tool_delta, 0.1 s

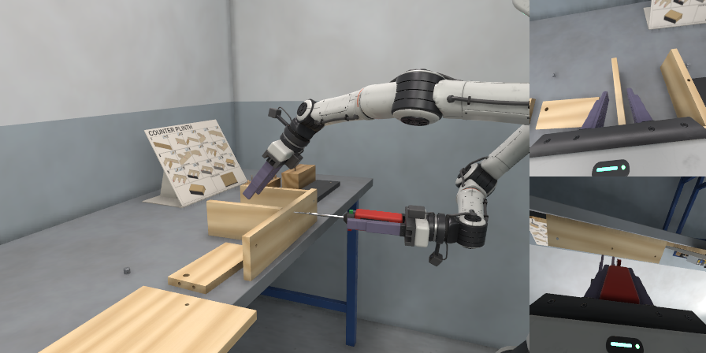R 202 329 992, -96 -4 28, -28 6 -96, 42. L -38 280 1107, -58 77 27, 43 0 90, 44. Base. Camera 420, -1 21 98, 100 3 0

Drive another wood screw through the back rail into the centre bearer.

R515501490515504506490 L500500499 B500500500
